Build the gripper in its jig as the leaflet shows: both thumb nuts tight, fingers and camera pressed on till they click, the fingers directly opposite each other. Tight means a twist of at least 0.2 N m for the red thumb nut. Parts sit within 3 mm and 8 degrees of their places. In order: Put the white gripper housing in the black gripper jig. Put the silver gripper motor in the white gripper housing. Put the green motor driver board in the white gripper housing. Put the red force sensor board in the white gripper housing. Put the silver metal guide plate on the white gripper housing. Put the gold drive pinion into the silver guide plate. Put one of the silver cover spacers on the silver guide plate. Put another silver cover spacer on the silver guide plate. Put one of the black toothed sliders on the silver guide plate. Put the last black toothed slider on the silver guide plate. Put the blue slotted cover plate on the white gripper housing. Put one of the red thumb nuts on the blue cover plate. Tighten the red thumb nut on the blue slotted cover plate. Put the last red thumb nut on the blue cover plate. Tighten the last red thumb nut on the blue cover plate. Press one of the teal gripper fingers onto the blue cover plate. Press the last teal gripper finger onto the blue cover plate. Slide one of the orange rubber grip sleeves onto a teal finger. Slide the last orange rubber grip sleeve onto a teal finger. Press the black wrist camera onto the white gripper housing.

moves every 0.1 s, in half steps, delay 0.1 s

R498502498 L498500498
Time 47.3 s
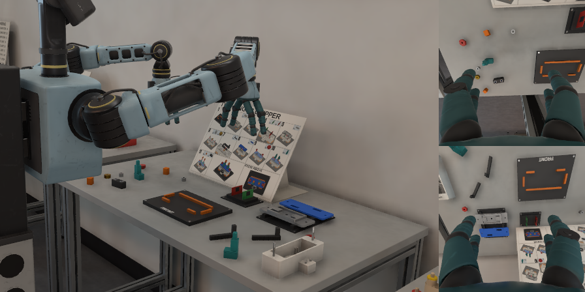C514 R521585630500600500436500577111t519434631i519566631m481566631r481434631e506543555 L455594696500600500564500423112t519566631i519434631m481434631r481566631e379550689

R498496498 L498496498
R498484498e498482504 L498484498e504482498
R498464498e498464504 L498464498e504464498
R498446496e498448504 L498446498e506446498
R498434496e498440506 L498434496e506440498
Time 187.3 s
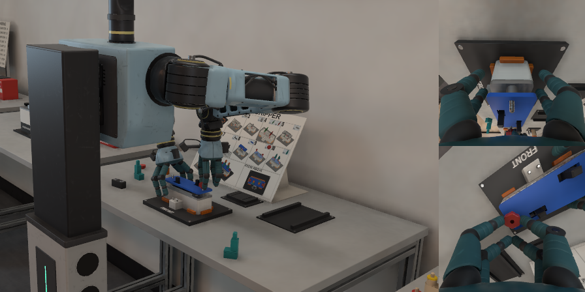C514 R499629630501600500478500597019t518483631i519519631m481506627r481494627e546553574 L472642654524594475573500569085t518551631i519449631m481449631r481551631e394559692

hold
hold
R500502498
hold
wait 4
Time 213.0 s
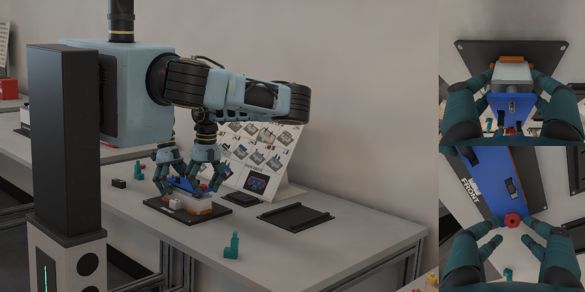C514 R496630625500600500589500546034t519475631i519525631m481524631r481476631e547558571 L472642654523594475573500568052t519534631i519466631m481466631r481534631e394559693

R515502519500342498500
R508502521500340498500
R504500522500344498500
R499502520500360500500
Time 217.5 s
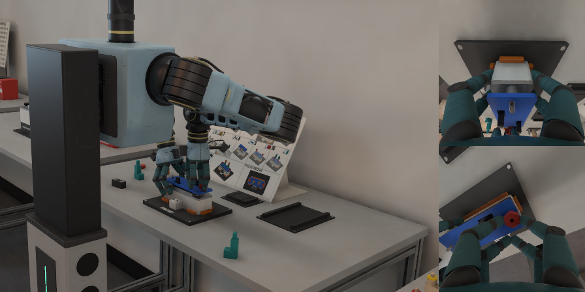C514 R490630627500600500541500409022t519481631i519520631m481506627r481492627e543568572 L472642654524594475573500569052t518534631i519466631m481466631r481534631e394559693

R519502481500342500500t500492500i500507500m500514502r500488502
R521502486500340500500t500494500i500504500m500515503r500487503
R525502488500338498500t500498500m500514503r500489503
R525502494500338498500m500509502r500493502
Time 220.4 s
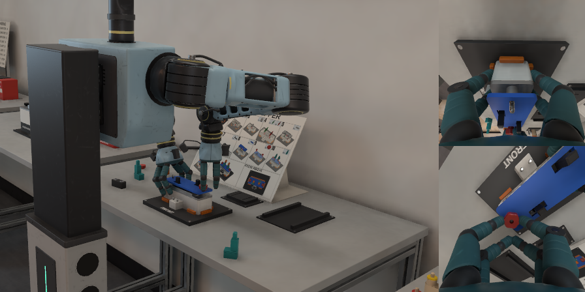C514 R499630629500600500504500600018t518482629i519517630m481505626r481495626e546554574 L472642654524594475573500569052t518534631i519466631m481466631r481534631e394559693

R490500477500646500500m500472480
R486500479500646500500
R481500483502646500500
R479500484502646500500
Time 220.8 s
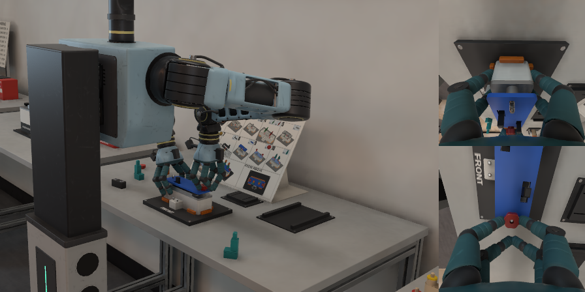C514 R497630626500600500573500568018t518483629i519517630m481505626r481495626e547557571 L472642654523594475573500569052t518534631i519466631m481466631r481534631e394559693

R477500490502648500500
R476500494502648502500t500526488i500460474m500473481r500527481
R476502500502648502500e489524507
R478500504502646502500e489524507
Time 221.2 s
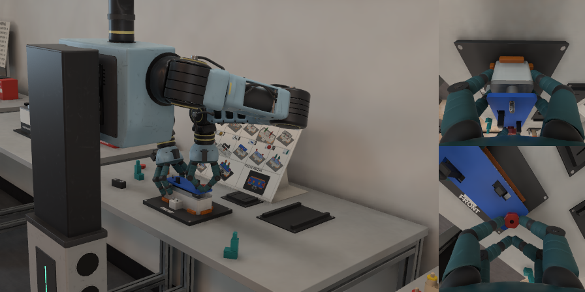C514 R494630625500600501599500486018t518483629i519517630m481505626r481495626e546562571 L472642654523594475573500568052t518534631i519466631m481466631r481534631e394559693

R479500508500646502500t501525488i500461475m500474482r500526481
R481500513500646500500t501524488i500462476m500475483r500525482
R483502515500646500500t501523489i500463477m500476484r500524483
R487500517502644500500i500463478m500477484r500524484
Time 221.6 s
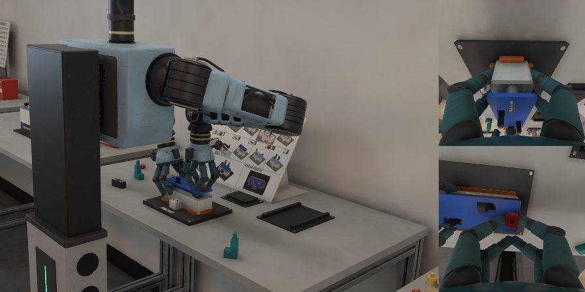C514 R491630626500600500568500427018t519483630i519517630m481505626r481495626e544566572 L472642654523594475573500569052t518534631i519466631m481466631r481534631e394559693

R491500517502630500500t500522490i500464479m500477485
R495500514502608500500r500523485
R497500510502572500500m500478485
R498500504500540500500
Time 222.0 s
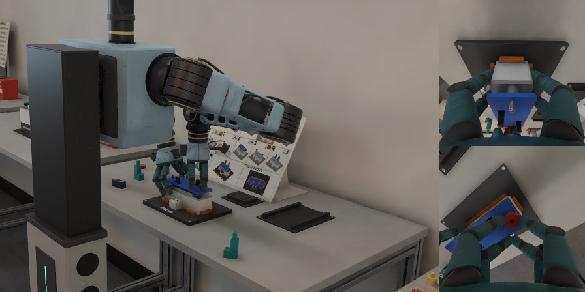C514 R490630629500600500507500400018t519483630i519518630m481505626r481495627e542570573 L472642654523594475573500569052t518534631i519466631m481466631r481534631e394559693

hold
hold
hold
hold
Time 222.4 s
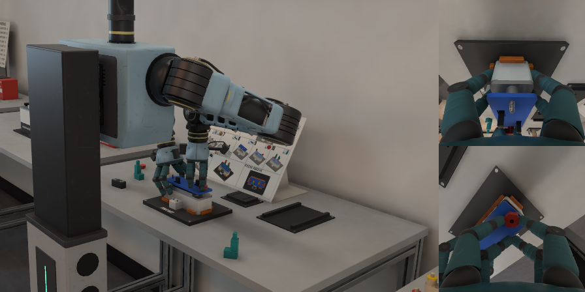C514 R490630630500600500495500400018t519483630i519518630m481505626r481495627e541572573 L472642654523594475573500568052t518534631i519466631m481466631r481534631e394559693

R500500494502474500500t500516494i500472486m500483490r500517490
R501500490502446500500t500506498i500490497m500494497r500506497
R503500484500410500500t500499500i500501500m500501500r500499500
R505502480500382498500t500497500i500503500m500503500r500497500
R510502477500364498500t500495500i500504500m500505500r500495500
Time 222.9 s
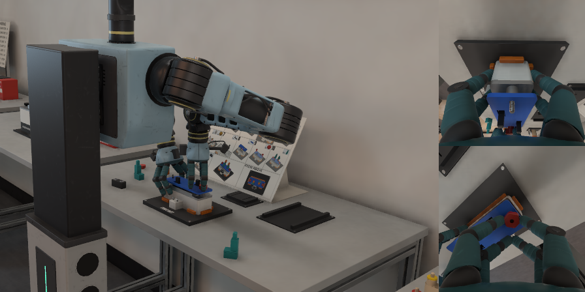C514 R490630628500600500525500403022t519481630i519520631m481507627r481493627e542569573 L472642654523594475573500568052t518534631i519466631m481466631r481534631e394559693

R514502479500354500500t500493500i500506500m500513502r500487502
R517502481500352500500t500495501i500506500m500514503r500486503
R519502483500350500500t500498501i500502500m500513503r500487503
R523500488500350500500m500508502r500492502
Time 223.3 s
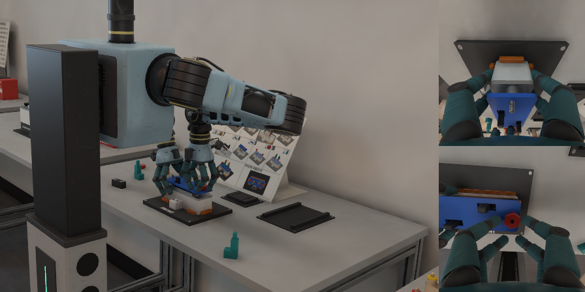C514 R492630626500600501585500448034t519475630i519526631m481518629r481482629e545564571 L472642654523594475573500568052t518534631i519466631m481466631r481534631e394559693

R525500494498350498500r500495501
R524500500498350498500m500503501r500497501
R524502504500350498500
R521502508500350500500
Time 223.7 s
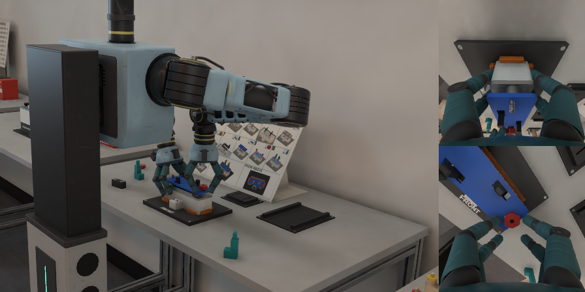C514 R495630625501600500597499525033t519475631i519525631m481524630r481476631e547559571 L472642654523594475573500568052t518534631i519466631m481466631r481534631e394559693

R519502511500354500500
R515500513500368500500
R509500511498390500500
R505500508500426500500
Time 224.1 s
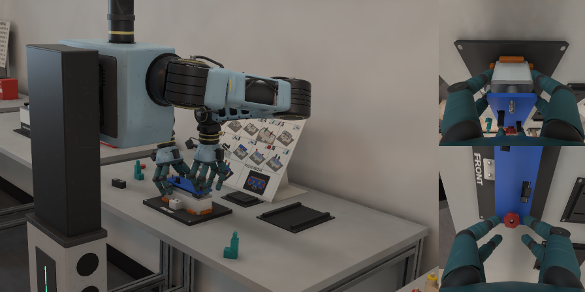C514 R498630627500600501559499580033t519475631i519525631m481525631r481475631e547556572 L472642654523594475573500568052t518534631i519466631m481466631r481534631e394559693

hold
hold
hold
Lt501481496i499531490m499531490r499472493
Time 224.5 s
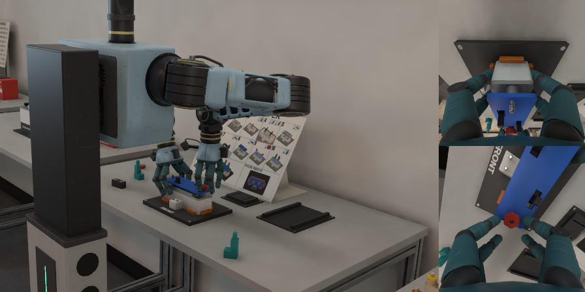C514 R499630628500600500531500595033t519475631i519525631m481525631r481475631e547554572 L472642654523594475573500568052t518534631i519466631m481466631r481534631e394559693

hold
Rt500506500i500495500m500495500r500506500
R500502496500502500500t500503499i500496499m500496499r500504499
R502502496500506500500t500513496i500481494m500480494r500520493
R502502496500512500500t500504500i500496500m500496500r500505500
